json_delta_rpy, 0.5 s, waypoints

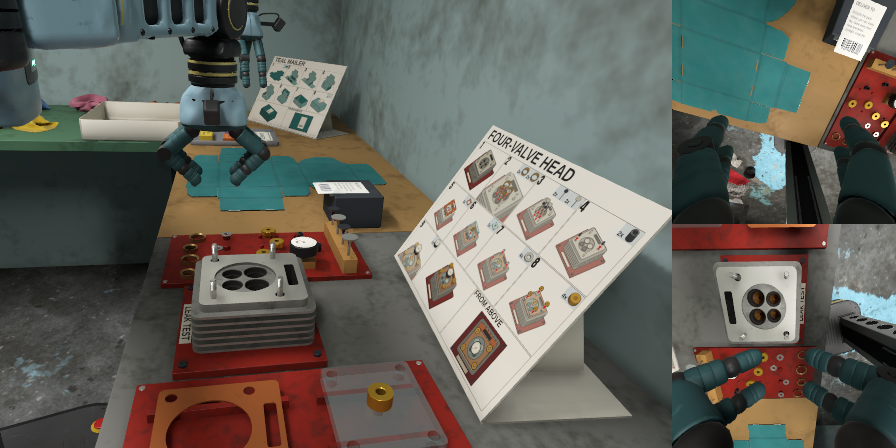R 325 -315 999, 0 0 -100, -96 29 0, 36, tips 19 -26 111, 19 26 111, -19 26 111, -19 -26 111. L 515 122 1090, 0 0 -100, 0 -100 0, 112, tips 19 66 131, 19 -66 131, -19 -66 131, -19 66 131. Base. Camera 155 -934 1213, 47 80 -38, 87 -48 7

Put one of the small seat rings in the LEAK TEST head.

{"right": {"position": {"x": 0.1, "y": -0.1, "z": -10.6}, "grip": 0.33, "thumb": {"thumb_x": 0.0, "thumb_y": -0.5, "thumb_z": -0.4}, "index": {"index_x": 0.0, "index_y": 0.2, "index_z": -0.1}, "middle": {"middle_x": 0.0, "middle_y": 0.2, "middle_z": -0.1}, "ring": {"ring_x": 0.0, "ring_y": -0.2, "ring_z": -0.1}}, "left": {"position": {"x": 3.4, "y": 10.8, "z": -0.1}}}
